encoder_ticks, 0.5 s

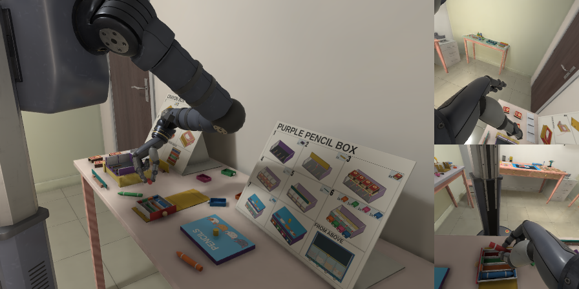R joints 42 30 -77 96 91 -91 -59, 269 -99 110, -35 -35 -87, -66 75 -4, 2, tips 16 32 125, 16 55 126, 7 45 66, -10 42 59, -22 40 54. L joints 114 39 -124 143 -121 115 31, 439 259 398, 74 7 -67, 9 -100 0, 96, tips 15 12 123, 21 -106 124, 4 -106 125, -13 -107 122, -28 -104 102. Torso joints 814. Base. Camera -479 -678 506, 87 39 -29, 41 -91 0
2521,2385,1170,3135,3080,1009,1376,2,16,32,125,16,55,126,7,45,66,-10,42,59,-22,40,54,3345,2490,639,3674,672,3359,2403,96,15,12,123,21,-106,124,4,-106,125,-13,-107,122,-28,-104,102,814,0,0,2048

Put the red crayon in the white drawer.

2505,2322,1082,3077,3023,952,1255,0,17,39,123,17,49,123,7,45,66,-10,42,58,-22,40,53,3345,2489,640,3674,673,3360,2405,96,15,12,123,21,-106,124,4,-106,125,-13,-107,122,-28,-104,102,814,0,0,2048
